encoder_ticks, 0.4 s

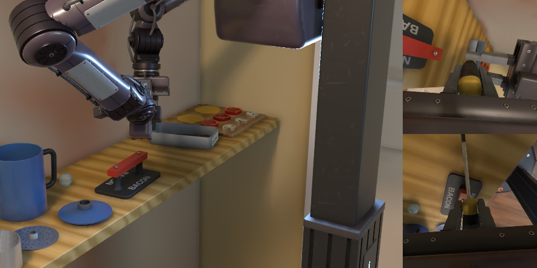R joints 74 34 -103 89 -62 1 24, 435 -92 971, -14 24 -96, -87 -49 1, 26. L joints 60 36 -119 103 16 -18 -29, 418 -64 987, 43 -74 -52, 26 -45 85, 28. Torso joints 931. Base. Camera -477 1169 1500, 48 -81 -33, -86 -52 1
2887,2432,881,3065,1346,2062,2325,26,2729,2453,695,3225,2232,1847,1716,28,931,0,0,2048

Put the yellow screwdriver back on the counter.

2887,2432,881,3064,1346,2062,2325,0,2730,2454,696,3226,2231,1847,1717,44,931,0,0,2048
